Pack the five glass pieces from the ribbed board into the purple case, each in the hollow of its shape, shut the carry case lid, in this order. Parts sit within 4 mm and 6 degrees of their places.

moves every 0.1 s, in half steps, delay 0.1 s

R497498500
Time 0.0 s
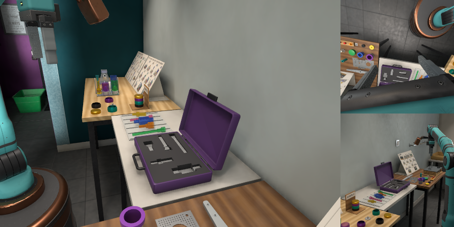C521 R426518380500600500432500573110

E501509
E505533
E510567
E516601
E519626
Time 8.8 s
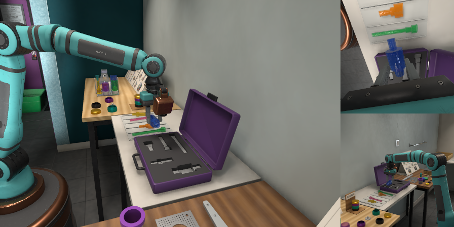C521 R488588450500600500593500537040

R548496383500594500500
R549500385500594500500
R551502384498594500500
R552506385498594500500
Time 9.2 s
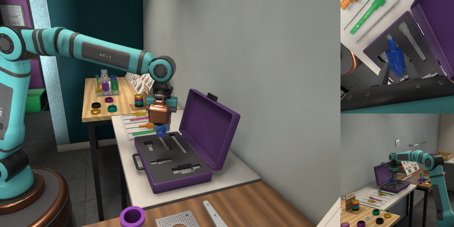C521 R497588431500600501599500485040

R553508386498594498500
R552512387499594498500
R553516389499594498500
R550520394500590500500
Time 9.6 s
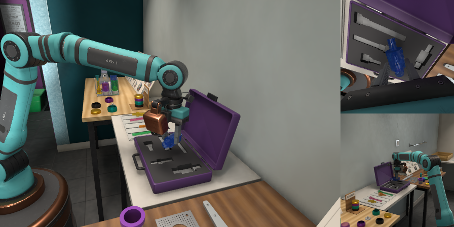C521 R504590415500600500582500442040

R545520407500580500500
R536520423500566500500
R526514445498548499500
R515510463499532497500
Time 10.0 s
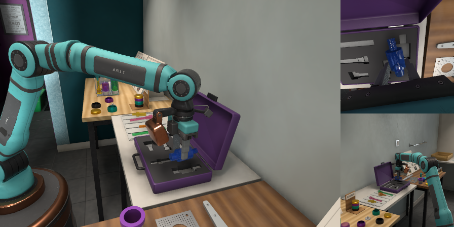C521 R513594398500600500544500410040

R509504480501518498500
hold
R499498497500502500500
hold
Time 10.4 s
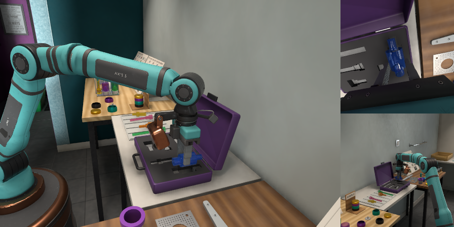C521 R515595394500600500533500406040

hold
hold
R498502499
R498510499
R498522499
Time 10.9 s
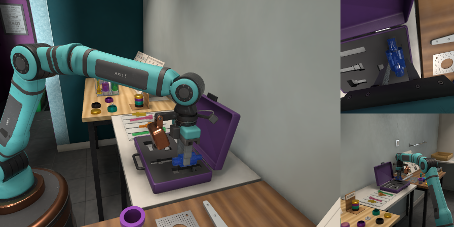C521 R515595394500600500534500406040

R497532501
R497532501
R499528502
R498520499
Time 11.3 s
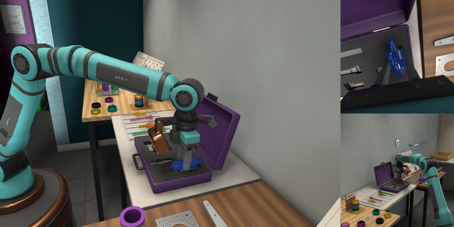C521 R515600394500600500534500406040

R498516499
hold
hold
hold
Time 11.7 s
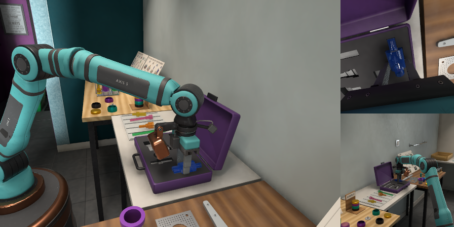C521 R515604394500600500534500406040

hold
R497496501500500500510
R497496501500500500509
hold
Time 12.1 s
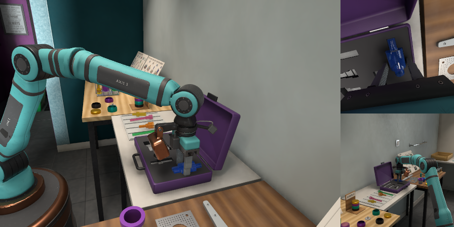C521 R515604394500600500534500406050

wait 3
R498484499
R497472503
R492454512
R486444527
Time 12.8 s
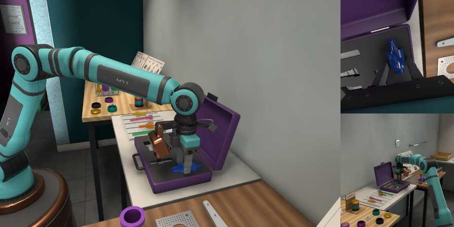C521 R515602395500600500534500406049

R475450559
R463464591501500498500
R449484624
R439500646501500498493
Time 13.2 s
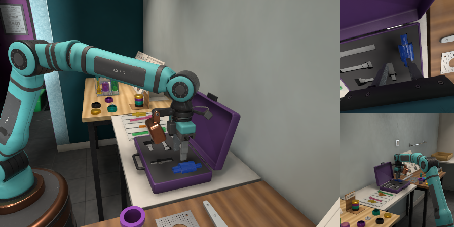C521 R511595404500600500534500406049

R436510662501500498500
R434514667501500496493
R433514669
R431510669503500497493
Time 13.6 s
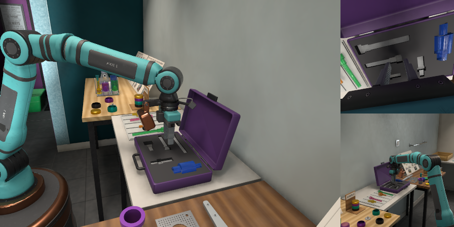C521 R501597430502600500533499406035

R434506668503500497500
R435502664503500497497
R441500647
R449498626
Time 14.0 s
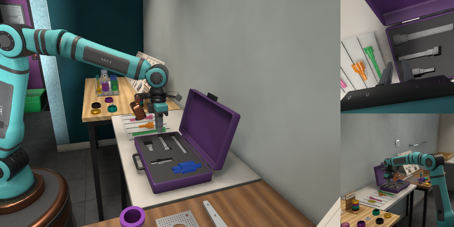C521 R491598457504600501533499406025

R461498592
R474496563
R484498533
hold
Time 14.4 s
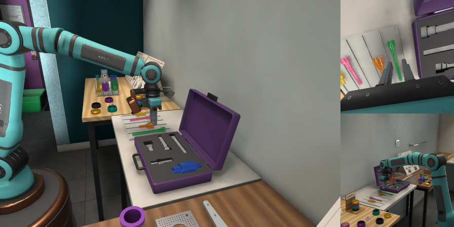C521 R485598472504600501533499406025

hold
hold
R498502499
R498510499
R498524499
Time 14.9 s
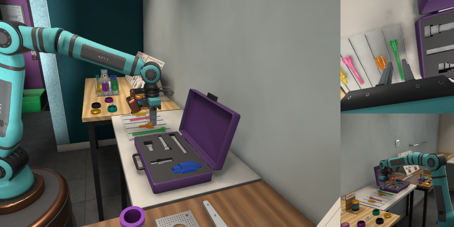C521 R485599473504600501534500406025

R497538501501500498500
R497544501
R497544501
R498536499
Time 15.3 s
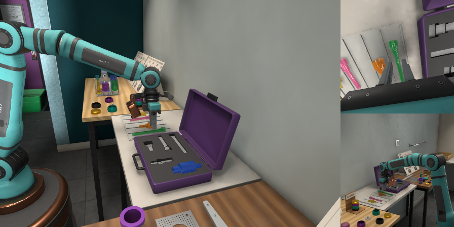C521 R485605473504600502534500406025

R498524499
R498514499
hold
hold
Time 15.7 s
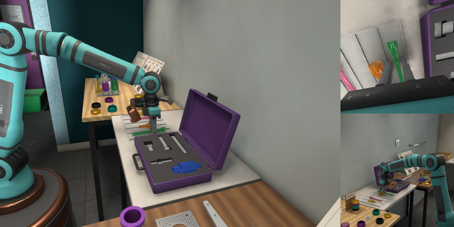C521 R485609473505600502534500406025

R498498499500500500484
hold
hold
R497496501500500500496
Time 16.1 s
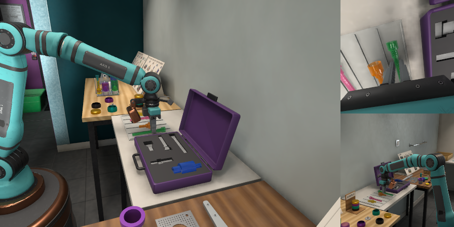C521 R485610473504600502534500406012

hold
R497496501500500500496
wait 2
R498486499
R498474499
R499452496500494500500
R503438492498486499500
R514432484499470497500
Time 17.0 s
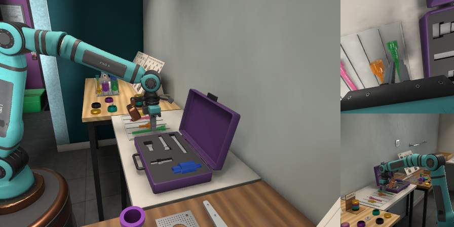C521 R485607473504600502534500406012

R525436475499452497500
R536448461497432497500
R544458453496416495500
R549472443496406495500
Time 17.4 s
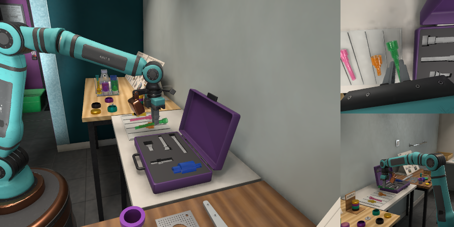C521 R488597469505600502554499416012

R548482436494400495500
R547494430495398494500
R550502427494398495500
R552504428495402494500
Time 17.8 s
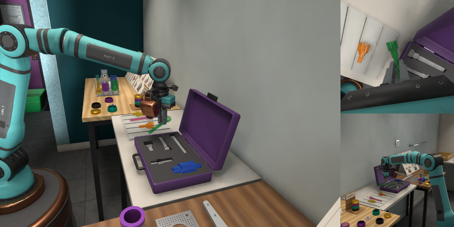C521 R497594459506600503590496456012

R553506430494406494500
R552502440495416493500
R546500450494428494500
R537498465496448496500
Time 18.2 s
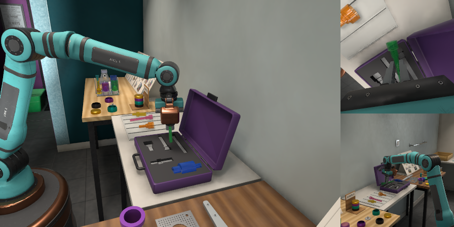C521 R505595448507600503599493508012

R524498478496464497500
R513498489
hold
hold
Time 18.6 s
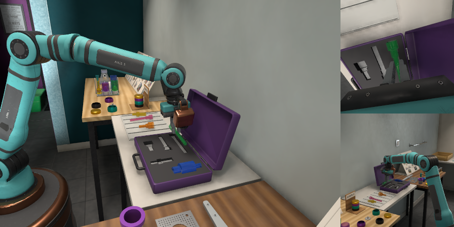C521 R511595444508600503594491532012

R498496499
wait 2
R498502499
R498510499
R498522499
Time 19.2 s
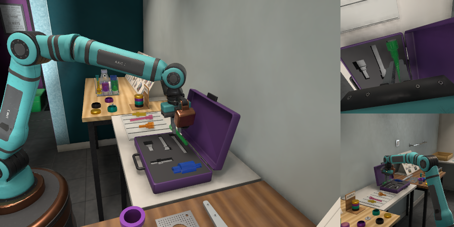C521 R511595443508600503594491533012

R498530499
R498532499
R496530501
R496522501
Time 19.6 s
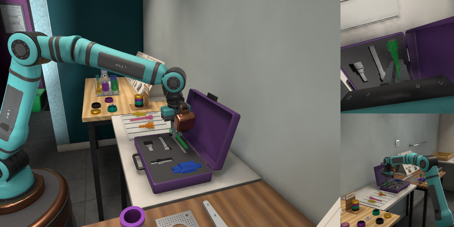C521 R511600443508600503594491533012

R497514501
R498508499
hold
hold
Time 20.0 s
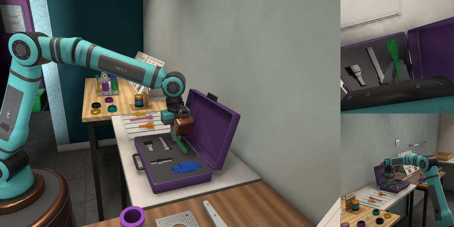C521 R511603443508600503594491533012

hold
hold
R497496501500498500510
R497496501500498500508
hold
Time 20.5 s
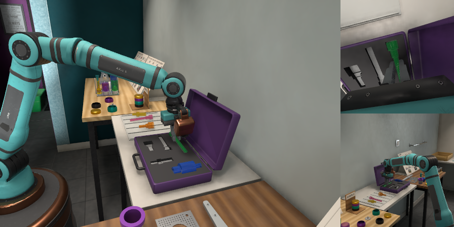C521 R511604443508600503594491533017

hold
hold
hold
R498486499
R496474501
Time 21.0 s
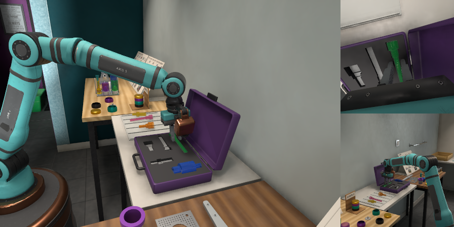C521 R511604443508600503594491534020

R491456507500494500500
R481444517498488499500
R463444538498472499500
R443452557496456499500
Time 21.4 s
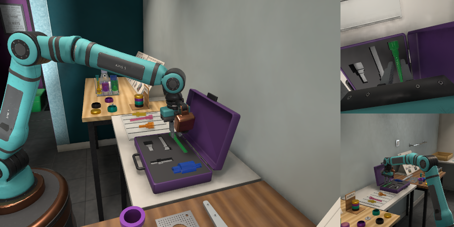C521 R510599444508600503593492536020

R422466580494438498500
R411478596495426497505
R403486607494418499500
R401494613494416498500
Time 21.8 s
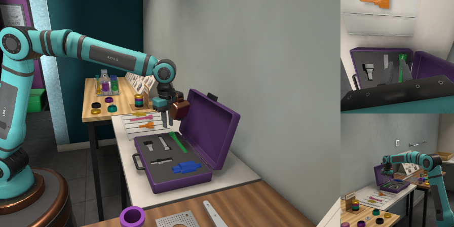C521 R500593455508600503578492562025

R404506619493414499500
R411514623494416499500
R422522630493416500500
R431526634494418501500
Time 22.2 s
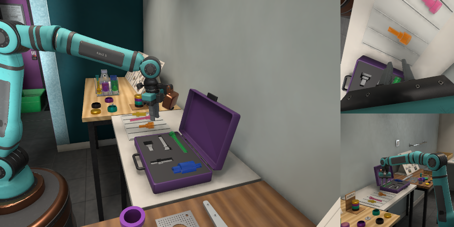C521 R485593474507600502541495591025

R439522637494420500500
R443518635496424501500
R450510622498432500500
R457504603498442500500
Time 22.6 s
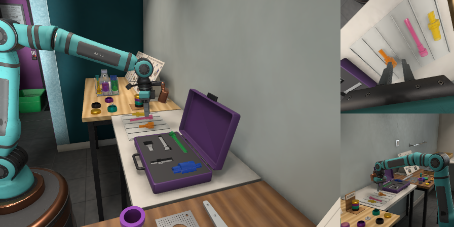C521 R475597495506600501497499600025

R466500576498456500500
R477498550500470500500
R486498527
R494498513
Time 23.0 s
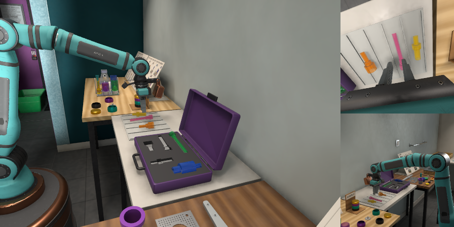C521 R469598510506600501469501595025

R496498505
R497498501500500500500
hold
hold
R497502501
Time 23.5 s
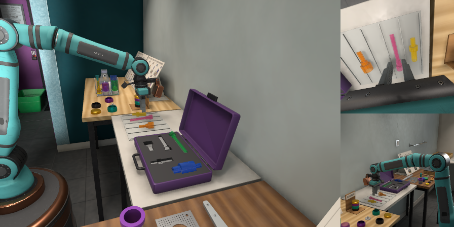C521 R468598511506600502466500594025

R497510501
R497526501
R498540499
R498546499
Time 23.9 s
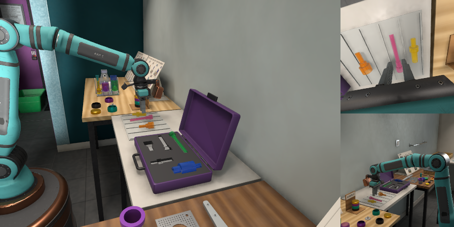C521 R468601511506600502467500594025

R498544499
R498534499
R498524499
hold
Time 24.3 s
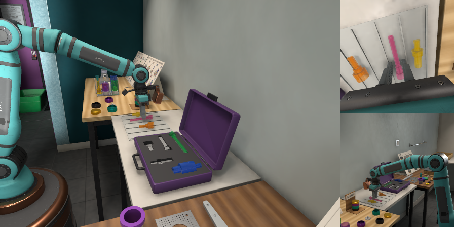C521 R469608511506600502467500594025

R497506501
hold
R497498501500500500484
hold
